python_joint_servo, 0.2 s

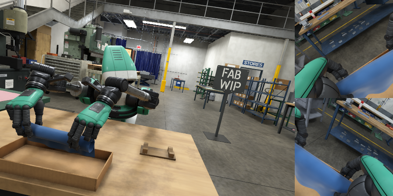R joints 125 16 -82 45 -100 64 -150, 802 -86 952, 8 19 -98, 99 6 10, 28, tips 16 20 125, 24 64 127, 6 62 126, -10 43 56, -22 42 51. L joints 125 9 -85 33 86 -63 23, 812 72 950, 7 -19 -98, -99 10 -9, 27, tips 15 -21 125, 25 -64 127, 6 -62 126, -10 -43 56, -22 -42 51. Torso joints 79. Base. Camera 1256 278 1202, -98 -5 -18, -8 98 16
right.servo_j([2.173, 0.279, -1.439, 0.780, -1.738, 1.117, -2.616])
right.gripper.move(0.028)
right.move_thumb(0.016, 0.020, 0.125)
right.move_index(0.024, 0.064, 0.127)
right.move_middle(0.006, 0.062, 0.126)
right.move_ring(-0.010, 0.043, 0.056)
right.move_little(-0.022, 0.042, 0.051)
left.servo_j([2.190, 0.163, -1.475, 0.579, 1.504, -1.094, 0.396])
left.gripper.move(0.027)
left.move_thumb(0.015, -0.021, 0.125)
left.move_index(0.025, -0.064, 0.127)
left.move_middle(0.006, -0.062, 0.126)
left.move_ring(-0.010, -0.043, 0.056)
left.move_little(-0.022, -0.042, 0.051)
torso.move(0.079)
base.move(0.000, 0.000, 0.000)

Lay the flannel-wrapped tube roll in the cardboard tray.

right.servo_j([2.120, 0.208, -1.412, 0.622, -1.705, 1.033, -2.782])
right.gripper.move(0.013)
right.move_thumb(0.017, 0.047, 0.118)
right.move_index(0.022, 0.049, 0.122)
right.move_middle(0.006, 0.051, 0.121)
right.move_ring(-0.010, 0.044, 0.055)
right.move_little(-0.021, 0.041, 0.051)
left.servo_j([2.150, 0.175, -1.506, 0.622, 1.443, -1.027, 0.491])
left.gripper.move(0.012)
left.move_thumb(0.017, -0.048, 0.117)
left.move_index(0.022, -0.049, 0.122)
left.move_middle(0.006, -0.051, 0.121)
left.move_ring(-0.011, -0.044, 0.055)
